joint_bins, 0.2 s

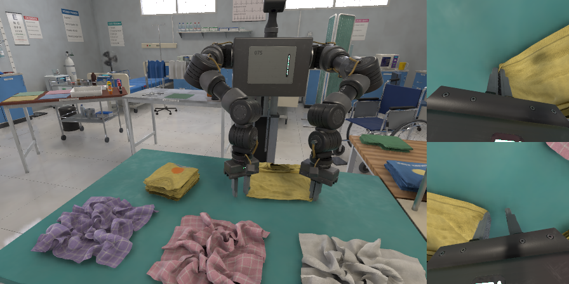R joints 87 9 -119 66 -62 8 123, 599 -148 806, 0 0 -100, 45 -89 1, 32. L joints 85 4 -119 63 -61 9 107, 595 107 794, 0 0 -100, -71 -71 0, 3. Torso joints 746. Base. Camera 1311 -198 1277, -93 -6 -37, -6 100 0

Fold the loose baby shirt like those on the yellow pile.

128 128 129 129 127 127 129 75 128 128 128 128 128 128 128 0 128 128 128 128
